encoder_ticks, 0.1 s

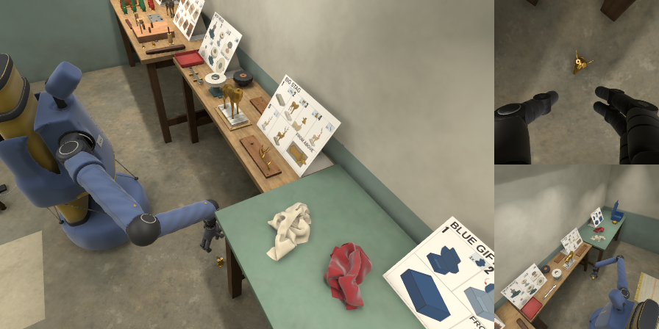R joints 98 67 -133 105 -56 -5 -91, 603 -548 190, -2 0 -100, -81 -59 1, 64, tips 0 -44 177, 15 42 178, -15 42 178. Torso joints 184. Base. Camera 464 -1420 1773, 25 64 -72, 94 -35 2
3164,2807,538,3239,1415,1990,1015,64,0,-44,177,15,42,178,-15,42,178,184,0,0,2048

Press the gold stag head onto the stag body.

3120,2797,542,3197,1455,1984,1031,64,0,-44,177,15,42,178,-15,43,178,185,0,0,2048
